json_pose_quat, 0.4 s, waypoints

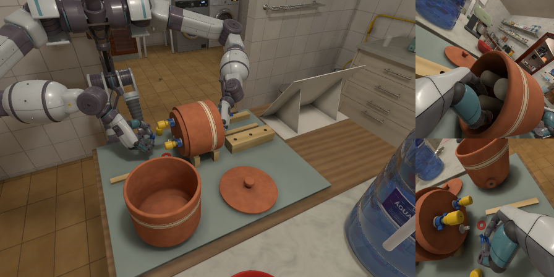R 657 64 69, -21 77 -60, 84 -17 -52, 8, tips 24 37 133, 27 75 135, 9 56 79. L 703 249 86, -5 -93 -37, -99 0 14, 41, tips 21 -28 153, 30 -88 154, 6 -90 154. Base. Camera 1372 -52 656, -68 35 -64, 44 90 2
{"right": {"position": [0.657, 0.064, 0.069], "rotation": [0.428, -0.754, -0.481, -0.133], "gripper": 0.008, "thumb": [0.024, 0.037, 0.133], "index": [0.027, 0.075, 0.135], "middle": [0.009, 0.056, 0.079]}, "left": {"position": [0.703, 0.249, 0.086], "rotation": [0.435, 0.613, -0.556, 0.355], "gripper": 0.041, "thumb": [0.021, -0.028, 0.153], "index": [0.030, -0.088, 0.154], "middle": [0.006, -0.090, 0.154]}, "base": [0.000, 0.000, 0.000]}

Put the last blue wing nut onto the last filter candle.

{"right": {"position": [0.679, 0.070, 0.064], "rotation": [0.590, -0.694, -0.357, -0.204], "gripper": 0.000, "thumb": [0.025, 0.044, 0.131], "index": [0.028, 0.068, 0.133]}, "left": {"position": [0.703, 0.250, 0.087], "rotation": [0.435, 0.612, -0.556, 0.356], "gripper": 0.026, "thumb": [0.024, -0.056, 0.145], "index": [0.029, -0.070, 0.149], "middle": [0.006, -0.080, 0.151]}}
